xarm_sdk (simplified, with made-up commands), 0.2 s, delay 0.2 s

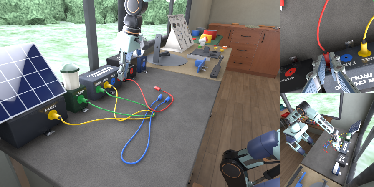R 666 16 61, 23 -1 -97, 0 100 -1, 13. Base. Camera 262 608 338, 42 -79 -46, -87 -48 3
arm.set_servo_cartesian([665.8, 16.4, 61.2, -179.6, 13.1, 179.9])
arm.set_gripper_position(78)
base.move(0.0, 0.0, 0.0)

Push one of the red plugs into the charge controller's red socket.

arm.set_servo_cartesian([680.1, 15.6, 64.2, -179.5, 15.6, 179.9])
arm.set_gripper_position(38)
